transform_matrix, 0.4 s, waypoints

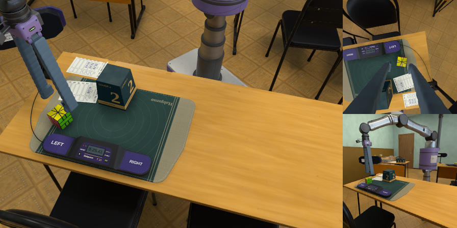R 230 -946 125, 1 1 -100, -93 -37 -1, 83. Camera 947 -1011 846, -48 36 -80, 59 81 1
matrix: 0.371 -0.929 0.005 0.230 -0.929 -0.371 0.010 -0.946 -0.007 -0.008 -1.000 0.125; gripper: 0.083

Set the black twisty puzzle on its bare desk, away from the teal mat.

matrix: 0.333 -0.943 0.010 0.234 -0.942 -0.333 -0.048 -0.965 0.049 0.006 -0.999 0.052
